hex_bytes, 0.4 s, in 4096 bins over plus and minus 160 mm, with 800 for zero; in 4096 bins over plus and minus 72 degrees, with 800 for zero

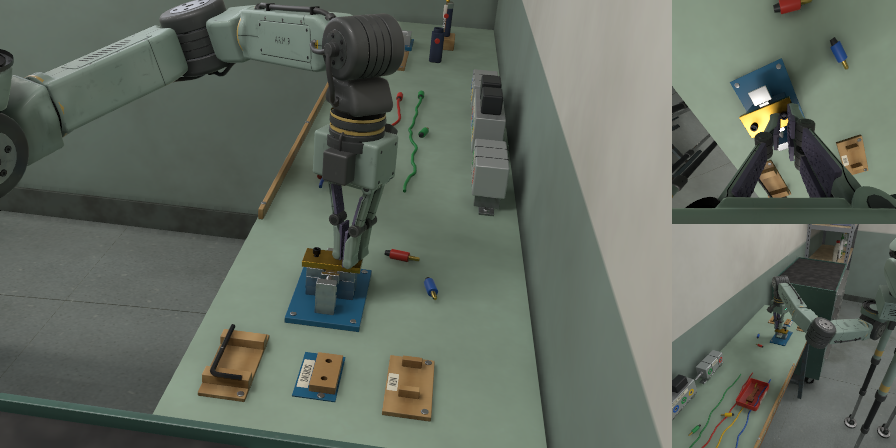R 43 468 893, 0 100 0, 86 0 -52, 8. Base. Camera 543, 3 44 90, 100 -6 0

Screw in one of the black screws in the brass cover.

8197C7801801801D8BEFE800800800
